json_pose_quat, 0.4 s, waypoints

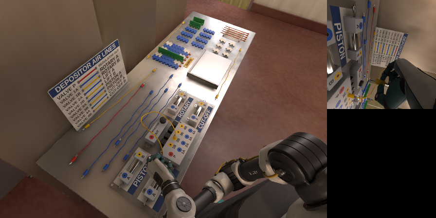R 212 -428 1006, -66 -60 -45, 65 -76 7, 2, tips 18 34 106, 19 57 108, 6 45 63, -10 43 56, -22 42 51. Base. Camera 380 -222 1688, -34 -48 -81, -86 50 7
{"arm": {"position": [0.212, -0.428, 1.006], "rotation": [0.208, 0.807, 0.277, -0.479], "gripper": 0.002, "thumb": [0.018, 0.034, 0.106], "index": [0.019, 0.057, 0.108], "middle": [0.006, 0.045, 0.063], "ring": [-0.010, 0.043, 0.056], "little": [-0.022, 0.042, 0.051]}, "base": [0.000, 0.000, 0.000]}

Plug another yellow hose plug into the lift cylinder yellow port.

{"arm": {"position": [0.201, -0.419, 0.946], "rotation": [0.196, 0.784, 0.277, -0.519], "gripper": 0.000, "thumb": [0.019, 0.042, 0.102], "index": [0.020, 0.049, 0.104], "middle": [0.006, 0.045, 0.062], "little": [-0.021, 0.041, 0.052]}}
